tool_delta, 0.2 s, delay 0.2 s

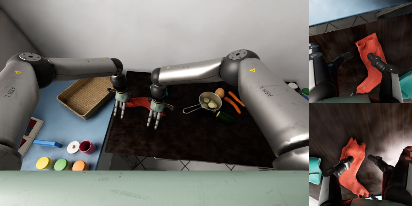R 22 726 391, 0 100 0, -36 1 -93, 34, tips 0 -27 145, 23 101 131, 0 25 147, -23 101 131. L -178 726 456, -1 100 1, 36 -1 93, 35, tips 0 27 145, 23 -100 132, 0 -26 147, -23 -98 133. Base. Head 0 57. Camera 1525, 0 84 54, 100 0 0

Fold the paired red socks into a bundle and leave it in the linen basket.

R501500459499500502517t500491500i500502498m500509500r500502498 L505487448500500491511t500506500i500496496m500495500r500496496 B500500500
